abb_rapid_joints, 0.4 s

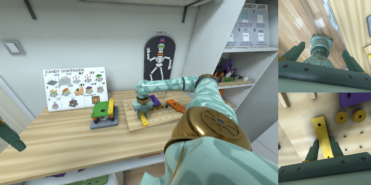R joints 111 98 -110 123 114 -99 99, 343 -456 33, -1 1 -100, -69 -73 0, 35. L joints 141 15 -100 98 161 -105 111, 412 18 285, 0 0 -100, 0 -100 0, 110. Torso joints 259. Base. Head -60 32. Camera 145 -78 476, 43 -73 -53, -86 -51 0
T_ROB_R: MoveAbsJ [111.0,97.6,-110.4,122.6,114.1,-98.9,99.5], vmax, fine, tool0;
T_ROB_R: g_MoveTo 34.9;
T_ROB_L: MoveAbsJ [140.8,15.1,-100.1,97.7,161.3,-105.2,111.3], vmax, fine, tool0;
T_ROB_L: g_MoveTo 110.0;
Set_torso [259.4];
Set_base [0.0,0.0,0.0];
Set_head [-59.5,31.8];

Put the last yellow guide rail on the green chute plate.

T_ROB_R: MoveAbsJ [110.9,97.5,-110.5,122.5,114.0,-98.7,99.4], vmax, fine, tool0;
T_ROB_R: g_MoveTo 18.9;
